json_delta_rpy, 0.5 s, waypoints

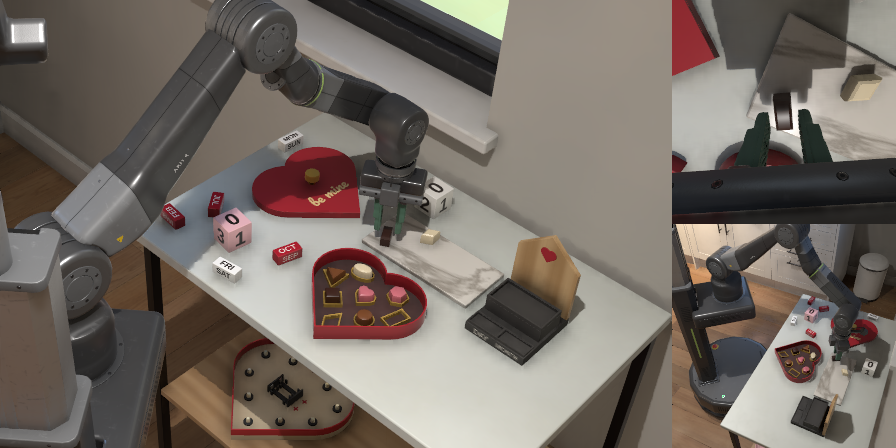R 449 -486 50, 0 0 -100, -17 -99 0, 26. Base. Camera -1076 -381 1360, 76 -1 -65, 4 -100 6

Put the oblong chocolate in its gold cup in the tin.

{"arm": {"position": {"x": 0.1, "y": 0.1, "z": -16.7}, "rotation": {"roll": -0.4, "pitch": 0.3, "yaw": 0.0}, "grip": 0.12}}
